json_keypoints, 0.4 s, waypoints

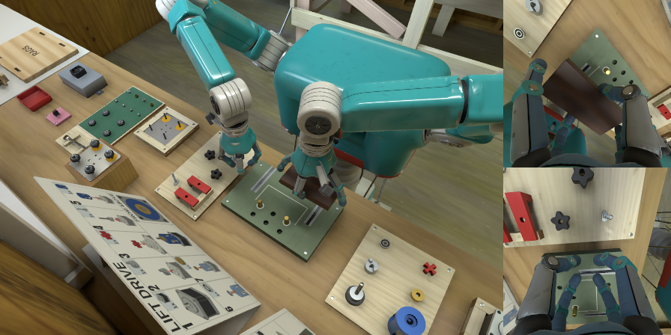R 408 -116 79, -1 0 -100, -65 76 0, 29, tips 0 -21 123, 21 0 123, 0 21 123, -22 0 123. L 407 82 150, 0 0 -100, 100 0 0, 49, tips 0 31 123, 76 0 121, 0 -32 123, -76 0 121. Base. Camera 768 258 735, -44 -42 -79, -61 79 -7
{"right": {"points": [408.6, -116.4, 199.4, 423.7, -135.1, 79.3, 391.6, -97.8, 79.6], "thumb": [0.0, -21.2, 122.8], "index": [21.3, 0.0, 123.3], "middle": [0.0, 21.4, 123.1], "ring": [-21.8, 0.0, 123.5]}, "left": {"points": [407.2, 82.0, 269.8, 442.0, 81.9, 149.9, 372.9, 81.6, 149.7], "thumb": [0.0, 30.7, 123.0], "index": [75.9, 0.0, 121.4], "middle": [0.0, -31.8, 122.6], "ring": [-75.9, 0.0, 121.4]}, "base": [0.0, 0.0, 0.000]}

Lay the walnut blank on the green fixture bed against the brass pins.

{"right": {"points": [375.1, -180.5, 197.9, 388.5, -200.3, 77.7, 358.3, -161.4, 78.0], "thumb": [0.0, -21.3, 122.8], "index": [20.7, 0.0, 123.0], "middle": [0.0, 21.4, 122.8], "ring": [-21.0, 0.0, 123.1]}, "left": {"points": [405.6, 16.8, 209.1, 433.4, 16.0, 89.2, 378.7, 15.8, 89.0], "thumb": [0.0, 13.6, 116.9], "index": [75.6, 0.0, 121.6], "middle": [0.0, -5.9, 111.7], "ring": [-75.6, 0.0, 121.6]}, "base": [-0.1, 0.0, 0.001]}
